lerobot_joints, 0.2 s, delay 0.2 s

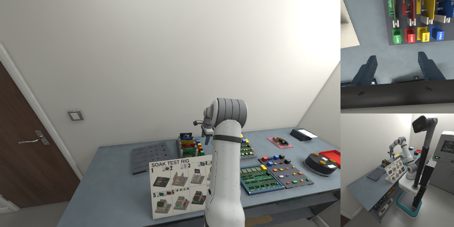R joints 21 35 89 0 55 -106, 610 -214 208, 1 0 -100, 100 -9 1, 71. Torso joints 583. Base. Camera 13 137 791, 86 -13 -49, -15 -99 0
{"j1.pos": 21.5, "j2.pos": 35.3, "j3.pos": 89.0, "j4.pos": 0.5, "j5.pos": 55.4, "j6.pos": -106.4, "grip.pos": 65, "t1.pos": 583.4, "forward.pos": 0.0, "left.pos": 0.0, "turn_left.pos": 0.0}

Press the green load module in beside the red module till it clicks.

{"j1.pos": 21.4, "j2.pos": 34.4, "j3.pos": 88.1, "j4.pos": 0.4, "j5.pos": 57.4, "j6.pos": -106.3, "grip.pos": 100, "t1.pos": 583.4, "forward.pos": 0.0, "left.pos": 0.0, "turn_left.pos": 0.0}
